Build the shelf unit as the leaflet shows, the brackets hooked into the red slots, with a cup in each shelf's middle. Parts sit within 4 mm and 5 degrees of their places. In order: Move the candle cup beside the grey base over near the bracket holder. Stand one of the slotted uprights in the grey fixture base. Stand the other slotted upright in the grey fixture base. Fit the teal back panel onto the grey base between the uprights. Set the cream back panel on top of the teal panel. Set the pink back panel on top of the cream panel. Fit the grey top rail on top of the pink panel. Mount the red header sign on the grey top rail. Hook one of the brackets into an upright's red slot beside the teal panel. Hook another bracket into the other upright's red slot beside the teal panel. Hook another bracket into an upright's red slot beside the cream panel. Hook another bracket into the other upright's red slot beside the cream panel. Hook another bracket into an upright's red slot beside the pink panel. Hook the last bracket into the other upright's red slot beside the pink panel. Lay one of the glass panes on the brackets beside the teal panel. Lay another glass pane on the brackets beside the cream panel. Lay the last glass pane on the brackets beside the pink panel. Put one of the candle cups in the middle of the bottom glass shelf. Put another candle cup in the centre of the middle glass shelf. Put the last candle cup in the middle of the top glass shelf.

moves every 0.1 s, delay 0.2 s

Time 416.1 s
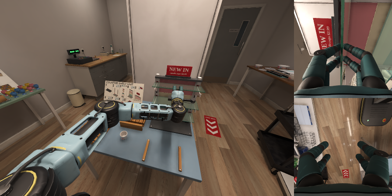C532 R629604205500600500412500548068t519458631i519542631m481542631r481458631e583563145 L550572393524492597504600507000t519508629i519493631m481492631r481507630e461568332 E528532

hold
hold
hold
L498500500499500500500t500487494i500524485m500526483r500477486
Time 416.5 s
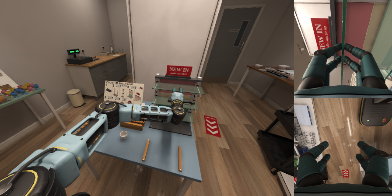C532 R629604205500600500412500548068t519458631i519542631m481542631r481458631e583563145 L550574393524492597504600507000t519508630i519493630m481492631r481507630e461569331 E528532

Lt500495498i500509496m500510496r500492496
Lt500501500i500499500m500499500r500501500
Lt500503500i500497500m500497500r500503500
Lt500505500i500495500m500495500r500504500
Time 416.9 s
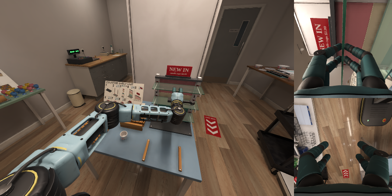C532 R629604205500600500412500548068t519458631i519542631m481542631r481458631e583563145 L550574393525493597504600506000t519509630i519493631m481492631r481508630e461569332 E528532

Lt500510501i500490500m500490500r500510500
Lm500491500
Lt500505501m500494500
Lt500501500i500497500r500503500
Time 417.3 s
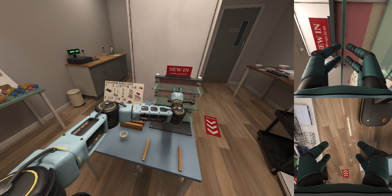C532 R629604205500600500412500548068t519458631i519542631m481542631r481458631e583563145 L550574393524493597504600506014t519516631i519486631m481485631r481514631e461569331 E528532

hold
L498500498
L497500492
L495500484
